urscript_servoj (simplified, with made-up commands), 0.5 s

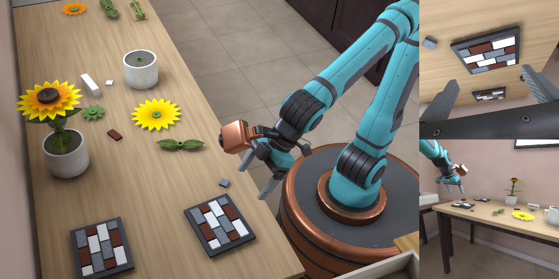R joints -6 -15 120 -12 45 23, 608 19 141, 52 -10 -85, 20 98 0, 95. Camera 1146 567 1017, -43 -58 -69, -80 59 0
servoj([-0.0967, -0.2623, 2.0884, -0.2175, 0.7863, 0.4096])
rq_move(35)

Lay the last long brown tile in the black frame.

halt
